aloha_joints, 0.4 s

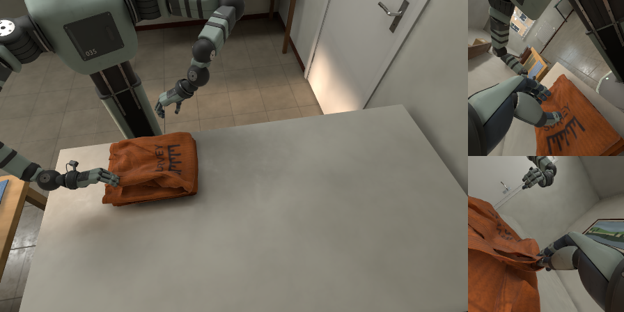R joints 76 54 31 91 -55 -24 -105, 432 -176 892, 31 61 -73, 34 64 68, 0, tips 11 36 105, 18 42 106, 3 40 106, -10 38 102. L joints 91 53 83 116 51 -33 -132, 354 103 1011, -7 -15 -99, 39 90 -17, 35, tips 13 -15 104, 18 -63 105, 3 -63 105, -10 -63 102. Torso joints 823. Base. Camera 1021 -36 1701, -46 28 -84, 54 84 -2
[1.588, 0.924, 1.442, 2.016, 0.891, -0.572, -2.300, 0.44, 0.013, -0.015, 0.104, 0.018, -0.063, 0.105, 0.003, -0.063, 0.105, -0.010, -0.063, 0.102, 1.319, 0.941, 0.537, 1.595, -0.966, -0.427, -1.831, 0.00, 0.011, 0.036, 0.105, 0.018, 0.042, 0.106, 0.003, 0.040, 0.106, -0.010, 0.038, 0.102, 0.823, 0.000, 0.000, 0.000]

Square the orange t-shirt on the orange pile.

[1.588, 0.924, 1.442, 2.016, 0.890, -0.572, -2.300, 0.44, 0.013, -0.016, 0.104, 0.018, -0.062, 0.105, 0.003, -0.063, 0.105, -0.010, -0.063, 0.102, 1.149, 0.873, 0.652, 1.334, -1.069, -0.546, -1.699, 0.00, 0.019, 0.078, 0.077, 0.015, 0.017, 0.091, 0.005, 0.028, 0.097, -0.010, 0.038, 0.102, 0.823, 0.000, 0.000, 0.000]
